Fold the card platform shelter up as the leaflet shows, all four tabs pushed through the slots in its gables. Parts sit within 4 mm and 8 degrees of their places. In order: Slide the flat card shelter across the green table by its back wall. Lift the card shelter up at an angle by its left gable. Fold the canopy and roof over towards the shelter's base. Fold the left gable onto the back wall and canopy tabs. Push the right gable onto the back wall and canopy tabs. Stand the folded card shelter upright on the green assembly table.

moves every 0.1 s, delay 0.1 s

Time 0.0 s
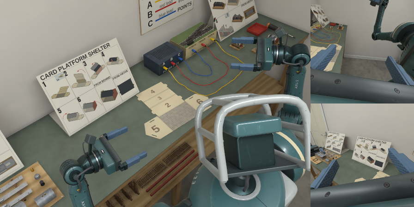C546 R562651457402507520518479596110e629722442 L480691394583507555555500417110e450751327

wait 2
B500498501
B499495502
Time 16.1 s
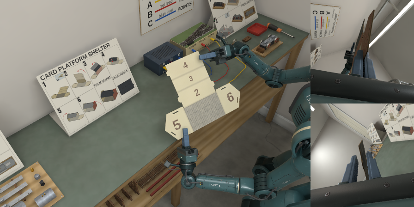C546 R540688501408491461467570563017e646744529 L525737444494428569524431431001e602766392

R491499497500500500495
hold
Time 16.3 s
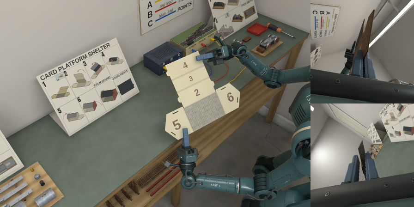C546 R538688500408491461467570563012e644744528 L525737444494428569524431431001e602766392

R499500499
hold
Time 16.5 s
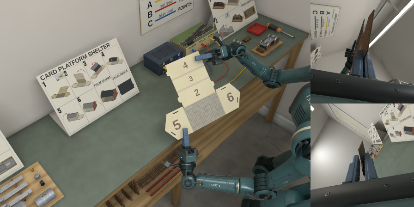C546 R538688500408491461467570563012e643744528 L525737444494428569524431431001e602766392

R500500500500500500496
hold
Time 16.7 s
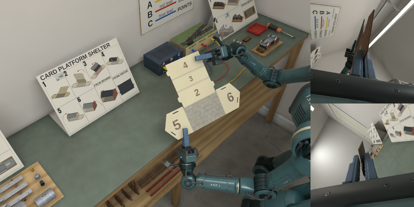C546 R538688500408491461467570563005e643744528 L525737444494428569524431431001e602766392

R500500500500500500497
hold
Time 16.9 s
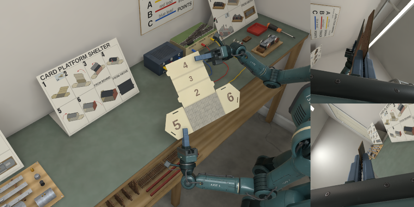C546 R538688500408491461467570563002e643744528 L525737444494428569524431431001e602766392

hold
hold
hold
R500500500500500500504
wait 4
R501498498503500502500 L500501500
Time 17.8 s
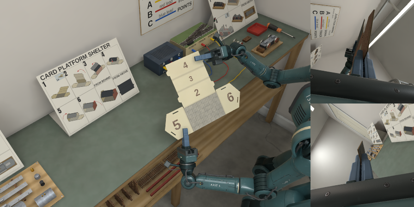C546 R538688500408491461467570563002e643744528 L525737444494428569524431431001e602766392

R502495495508500504500 L499501501499500500500
R503491491514500507500 L499501501498499499500
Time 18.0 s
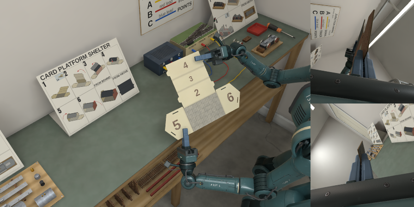C546 R538687499409491461465566567002e643743529 L525737445494429570524431432001e601766392

R505488487518499509500 L499500501496499499500
R506487484522499511500 L499501502496499498500e504500499
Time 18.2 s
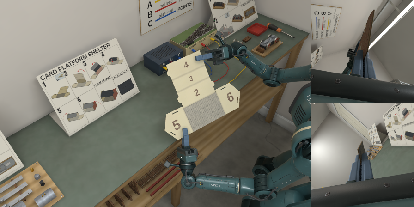C546 R539685496409490459461554574002e643742530 L525737445492430571524429434001e602766391

R507488482524499512500 L499501502496499498500
R507490480524499512500 L499502503495499498500
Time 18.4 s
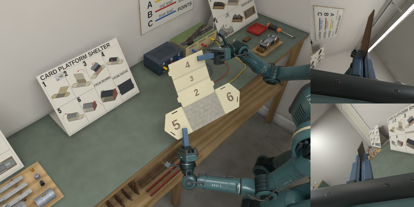C546 R540683493410490457456537582002e643739532 L525738445491432573524427436001e603766391

R507492478524498511500 L498502503494500497500
R507494477524498511500 L498502503494501496500
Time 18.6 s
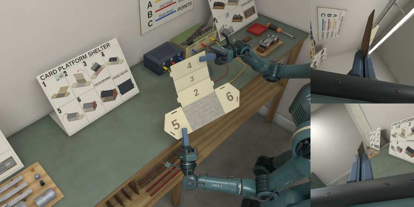C546 R542681488412490454453519586002e643737534 L524738446490436576523424439001e603766390

R507497476524498510500 L498502504494501495500
R506500474525497510500 L498503505493501494500
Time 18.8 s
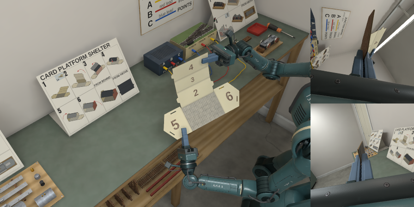C546 R544680483413491452452500587002e642734536 L524739446488439579520421442001e604767388

R506503474526497509500 L497503505493502493500
R506506474525497509500 L497503505493502492500
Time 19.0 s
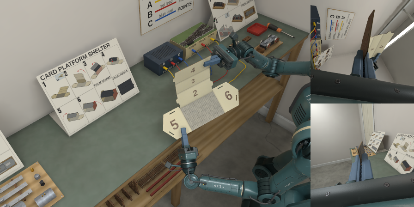C546 R545680478414494449451480585002e641731537 L523740447486444582515417446001e604767387

R505509474525496509500 L497503505492502492500
R504513476525495508500 L498503505492502491500
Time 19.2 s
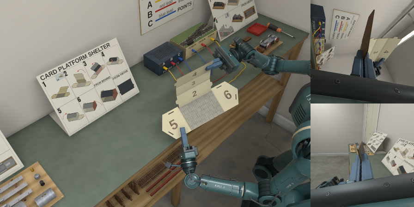C546 R546682472416498446451462578002e640729538 L523740448484450585509414451001e604767384

R504516478525495507500 L498504505492502491500
R504519479525494507500 L498504505492502490500
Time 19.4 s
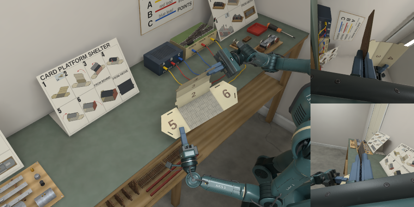C546 R547685468418503443451446568002e639726539 L522741449481456588503410456001e605767382

R504521482526493508500 L498504505492502490500e499500489
R503523487525492508500 L498504504492502489500e498500489
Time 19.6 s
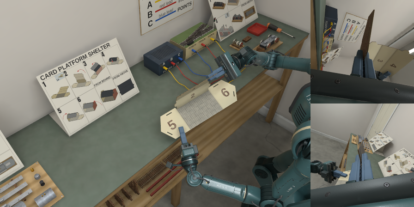C546 R548689464420509440451432555002e639723541 L522743450479464591495408462001e605767379

R502523493525491507500 L498503504493502489500
R499523499524491507500 L499503504493502490500
